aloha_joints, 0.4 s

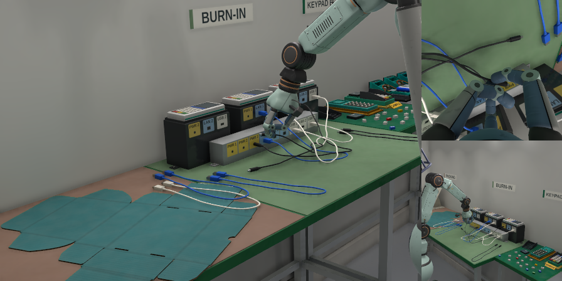R joints -6 3 114 15 35 -41, 458 87 879, 26 19 -95, 77 55 33, 15, tips 0 28 101, 9 2 130, -8 2 130. Torso joints 110. Base. Camera -580 1333 1338, 69 -67 -27, -70 -71 -6
[-0.101, 0.051, 1.990, 0.254, 0.614, -0.712, 0.10, 0.000, 0.028, 0.101, 0.009, 0.002, 0.130, -0.008, 0.002, 0.130, 0.110, 0.000, 0.000, 0.000]

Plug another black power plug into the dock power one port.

[-0.033, 0.037, 1.947, 0.151, 0.646, -0.422, 0.00, 0.000, 0.028, 0.100, 0.000, 0.002, 0.124, 0.000, 0.002, 0.125, 0.110, 0.000, 0.000, 0.000]
